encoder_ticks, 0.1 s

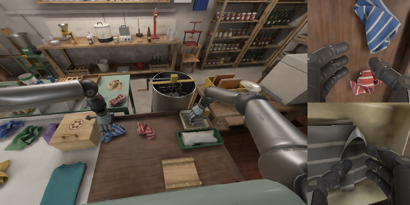R joints 77 35 -121 42 -52 38 8, 604 -384 40, -5 31 -95, -15 94 32, 20, tips 0 -20 145, 23 18 147, 0 18 147, -23 18 147. L joints 97 42 -112 104 -72 1 -29, 507 232 186, -1 0 -100, 100 -1 -1, 32, tips 0 26 145, 23 -24 147, 0 -24 146, -23 -24 147. Torso joints 848. Base. Camera 136 -9 775, 68 -7 -73, -11 -99 0
2923,2451,673,2525,1460,2476,2143,20,0,-20,145,23,18,147,0,18,147,-23,18,147,3150,2530,777,3234,1224,2060,1714,32,0,26,145,23,-24,147,0,-24,146,-23,-24,147,848,0,0,2048

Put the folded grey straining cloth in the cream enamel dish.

2922,2459,690,2551,1461,2459,2151,20,0,-20,146,23,18,147,0,19,147,-23,18,147,3150,2531,777,3234,1223,2060,1714,32,0,26,145,23,-24,146,0,-24,146,-23,-24,147,848,0,0,2048
